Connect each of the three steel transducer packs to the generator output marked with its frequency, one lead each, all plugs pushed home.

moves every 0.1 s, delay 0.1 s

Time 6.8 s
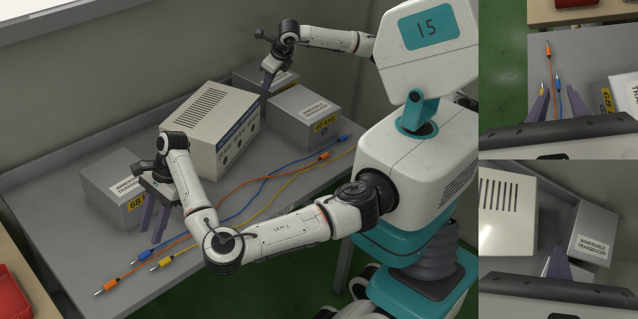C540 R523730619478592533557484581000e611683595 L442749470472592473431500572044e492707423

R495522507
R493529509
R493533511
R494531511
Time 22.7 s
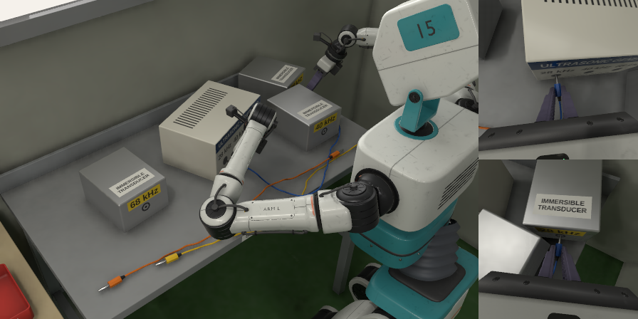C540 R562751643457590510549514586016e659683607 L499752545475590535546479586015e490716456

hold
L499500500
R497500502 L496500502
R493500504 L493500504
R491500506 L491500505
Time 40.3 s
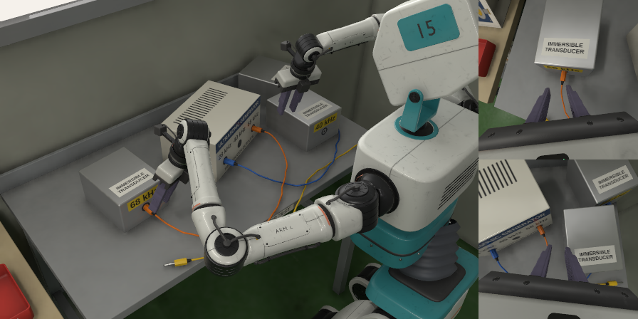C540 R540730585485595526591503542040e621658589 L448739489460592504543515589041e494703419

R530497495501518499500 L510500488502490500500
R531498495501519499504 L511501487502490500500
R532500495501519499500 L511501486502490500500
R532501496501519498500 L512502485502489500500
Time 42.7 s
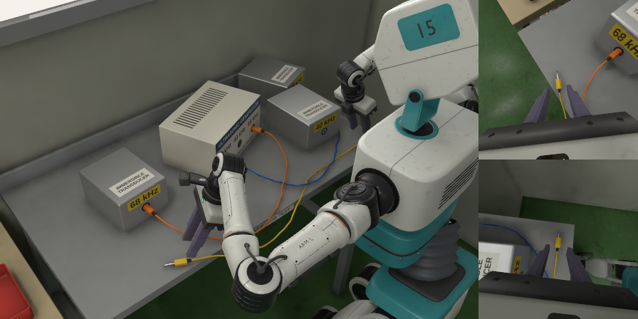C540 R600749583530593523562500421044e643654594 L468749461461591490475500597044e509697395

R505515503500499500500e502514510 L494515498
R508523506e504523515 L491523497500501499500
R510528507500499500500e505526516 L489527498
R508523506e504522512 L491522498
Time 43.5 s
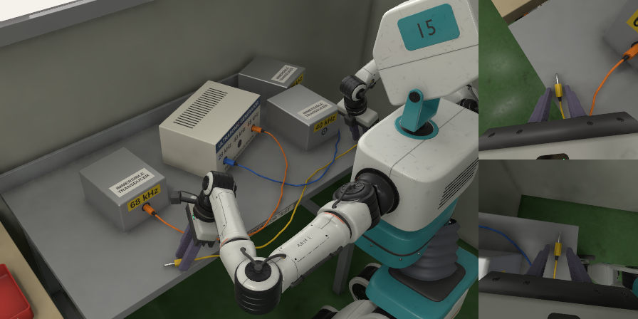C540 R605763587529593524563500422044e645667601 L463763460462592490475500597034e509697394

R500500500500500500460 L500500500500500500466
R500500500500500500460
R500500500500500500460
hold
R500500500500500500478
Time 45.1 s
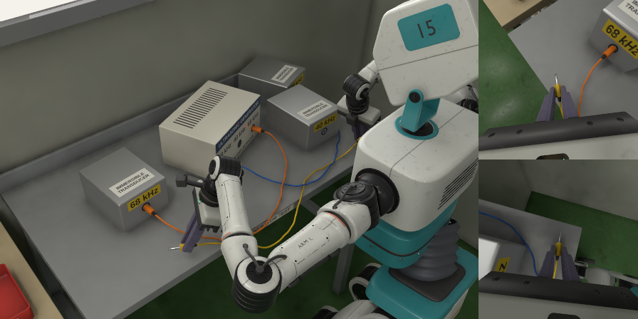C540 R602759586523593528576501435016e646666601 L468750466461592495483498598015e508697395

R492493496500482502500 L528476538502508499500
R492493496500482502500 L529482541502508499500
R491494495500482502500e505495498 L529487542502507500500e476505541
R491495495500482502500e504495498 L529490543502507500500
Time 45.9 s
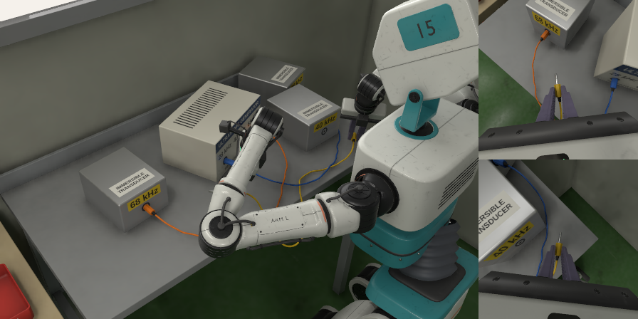C540 R594754581499593535599506485016e650663600 L493737503462592510506492600015e490699428

R492498495500482502500e510502502 L528500546503508499500e497476541
R492499494499482502500 L527501547503509500500e500477540
R491498494500482502500 L526503547503509500500e503483542
R491498495500482502500 L525505547503508499500e504492541
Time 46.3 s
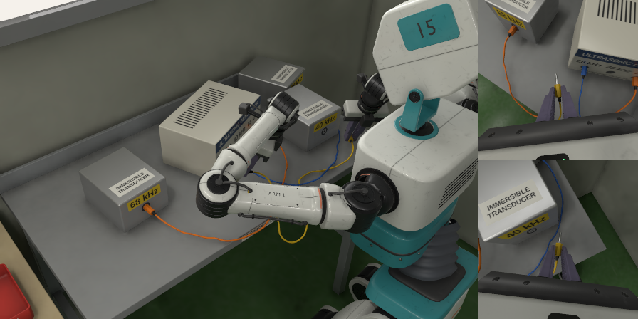C540 R591753579487593533599509513016e654664600 L505737523463592517517489598015e488689448

R491498495500482502500 L524507547504509499500
R492499495500482502500 L523510548504510499500
R491499496500482502500 L520514549504511499500
R491500497499482502500 L516517548504512499500
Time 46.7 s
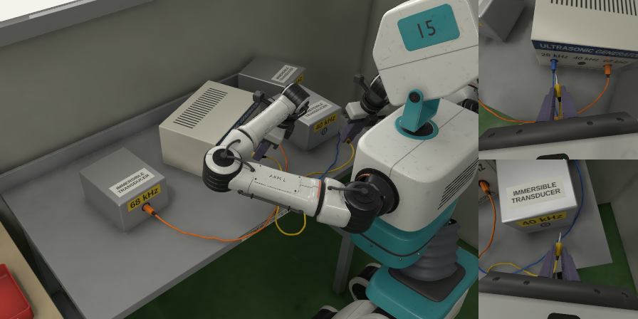C540 R587752577476593528591512540016e659666601 L515741545468591525531485594015e491687466

R492500497499483501500 L508522542504512499500
R493501498500485501500e511505501 L499524534504511500500
R495501499501489502500 L492519521503507500500
R497501501501494502500 L489512510
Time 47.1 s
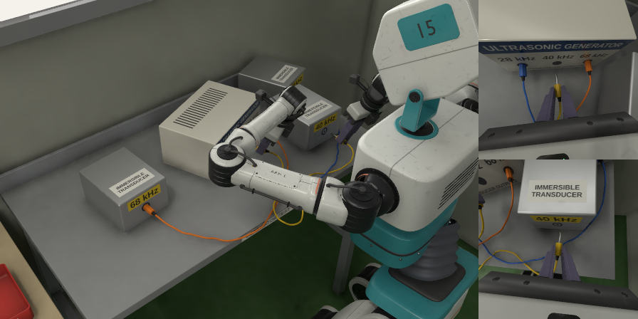C540 R583752576468592521578514561016e665670602 L518750561473590534545481587015e493693476

R499501500500497501500 L492506503
R500500500
hold
hold
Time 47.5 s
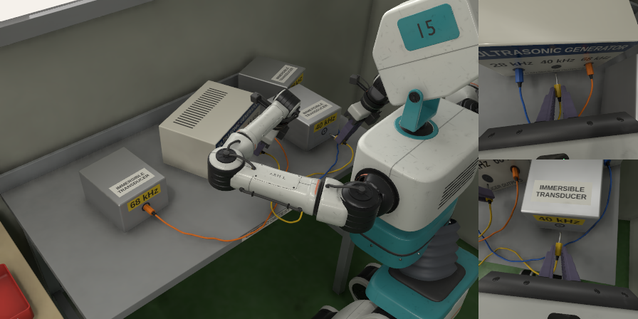C540 R583753576465592520575514564016e667671602 L515753563473590535546480586015e493695476

R496499501 L497499503
R492499503 L495498506
R492499505 L493499506
R493499506 L492499505
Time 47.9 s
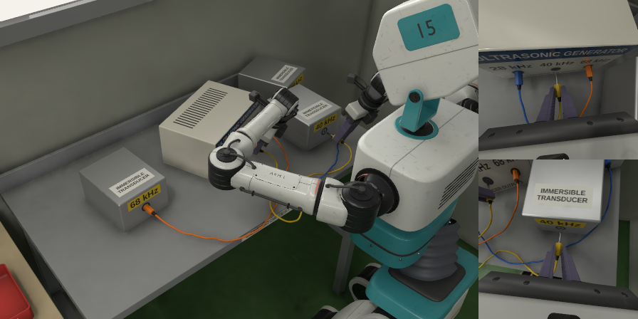C540 R581752577466592520575514564016e666671602 L514752565473590535546480586015e493695476

R493500507 L492500504501500500500
R494500506 L493500504
R497500504 L496500503
hold
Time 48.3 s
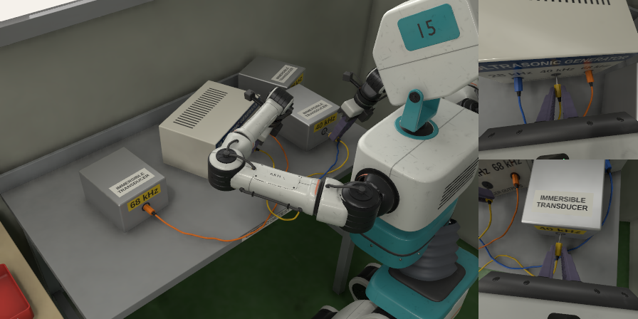C540 R578752579466592520575514564016e664671603 L511752566474590536546479586015e493696476

R500500500
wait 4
L500499500
hold
hold
R498500503 L497499502
R495500506 L493499504
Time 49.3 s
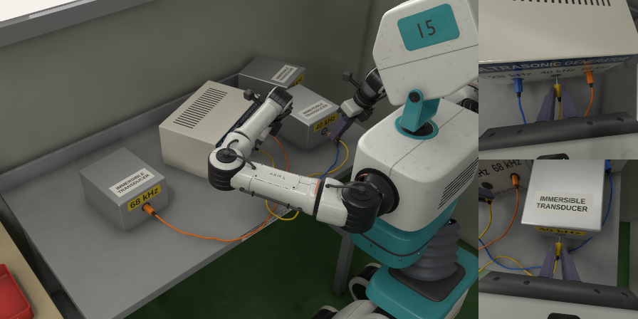C540 R578752580465592520575514564016e664671603 L510752567474590536546479586015e493696476

R493500508 L491500505
R492500511 L489500506
R491500512 L487500507
R490501512 L487500507
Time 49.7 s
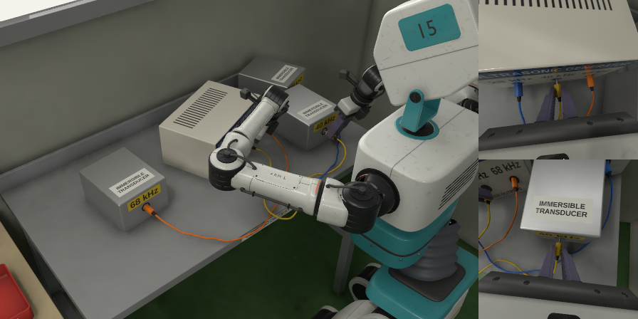C540 R576752582466592519575514564016e664672603 L508752568474590535546479586015e493696476

R488501514e494497500 L485500509
R489501514 L484500509
R492501510 L489500506
hold
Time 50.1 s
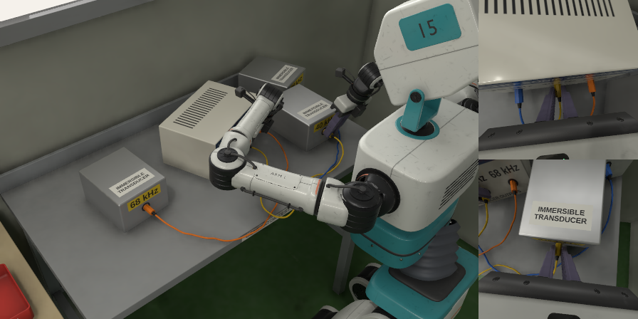C540 R574752584467592518575514564016e662671603 L505752569475590535546480586015e493696477

hold
R496500505 L496500503
R500500501502501501519 L500500501501499502519
R500500500 L500499500
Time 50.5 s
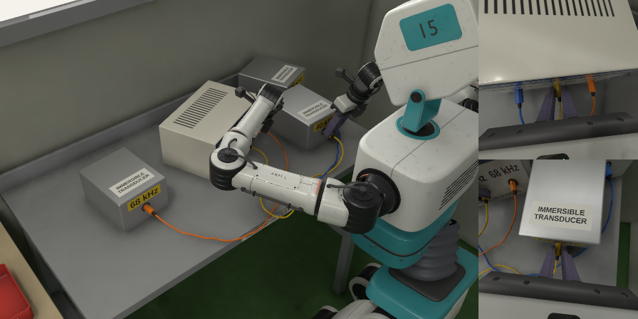C540 R574752584466592519575514564016e662671603 L505752569475590535546480586015e493696477

L500499500501500501500
hold
hold
hold
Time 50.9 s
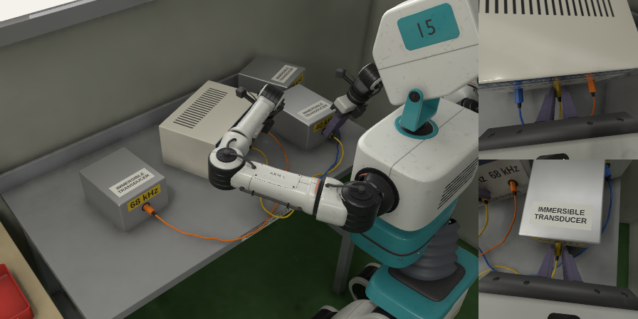C540 R574752584466592520575514564030e662671603 L505752569474590535546479586017e493696477

R501499499 L501500499
R504493498 L503495497
R508486497 L506488494
R516476496 L511480489
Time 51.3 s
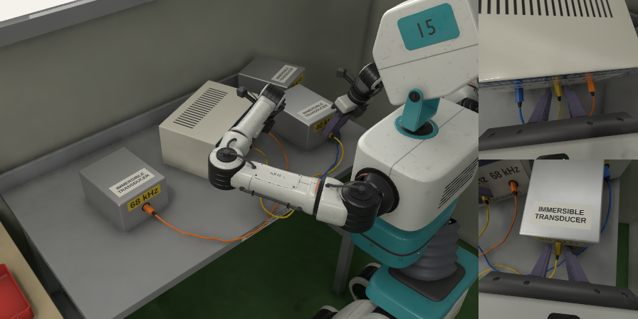C540 R575751584466592520576514564035e663671603 L505751569473590536546479586034e493695476

R524469496500500500521 L516474485500500500514
R532467501 L522469481
R538469506500500500540 L526468479499500500528
R540475510499499499540 L526472479
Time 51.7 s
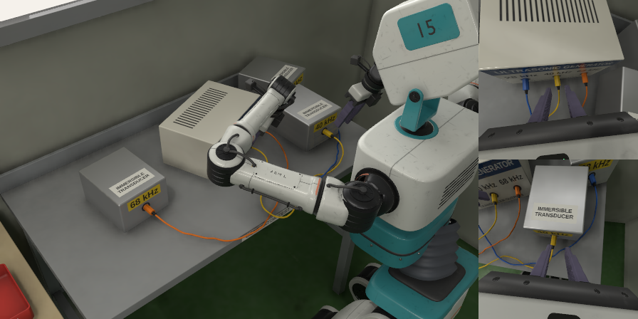C540 R585738583465592521576514564035e677671599 L512740563473589536546479586034e493689474

R537482513499500499535 L524477481499500499530
R527489511500500499500 L518485486
R518494508 L512491492
R509498505 L506496496500500500500
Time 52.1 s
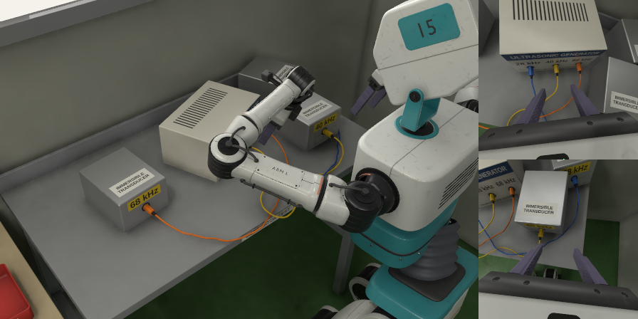C540 R600730588465592520575515564080e695682594 L523729555473590536546479586064e494683473

hold
R500500500
hold
hold
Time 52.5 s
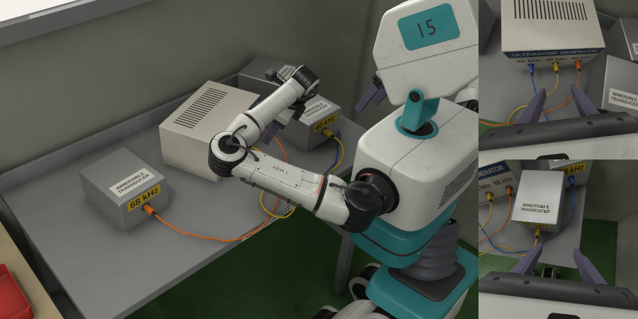C540 R602729589466592520575514564080e697684593 L524728554473589536546479586064e494683473

hold
hold
hold
hold
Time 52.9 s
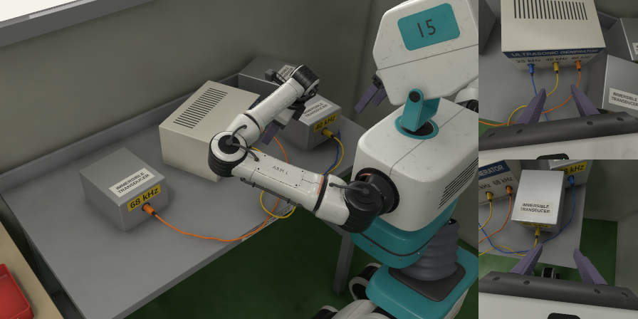C540 R602729589466592520575514564080e696684593 L524728554473590536546479586064e494683474

hold
hold
hold
hold
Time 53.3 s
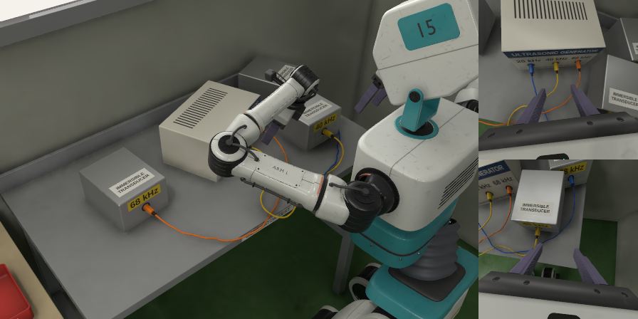C540 R602729589466592520575514564080e696684593 L524728554473590536546479586064e494683474

done
